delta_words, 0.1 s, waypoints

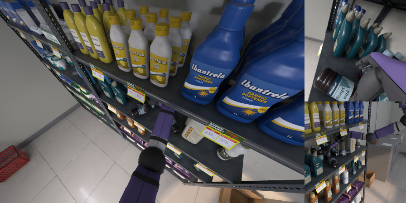R -76 586 445, -19 98 0, -42 -8 91, 93, tips 15 -10 122, 21 103 119, 4 105 123, -13 105 119, -28 102 98. Base. Head 33 51. Camera 1864, 0 78 63, 100 0 0

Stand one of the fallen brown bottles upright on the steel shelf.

R away 2 B500500500 E496500
